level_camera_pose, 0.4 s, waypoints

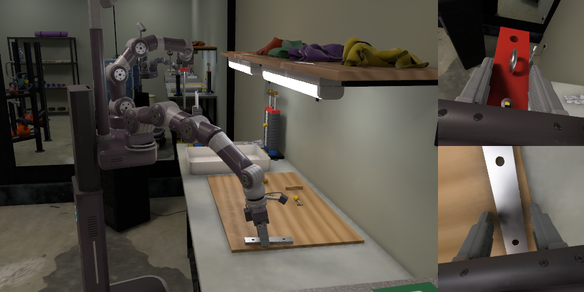R 151 632 1161, 20 98 2, 5 1 -100, 52. L -200 138 2258, -14 52 84, 99 3 14, 50. Base. Camera 662, 0 26 97, 100 0 0
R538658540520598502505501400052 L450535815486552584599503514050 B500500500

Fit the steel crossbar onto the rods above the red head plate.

R538659540520598502505501400052 L459529830487550586599502514040
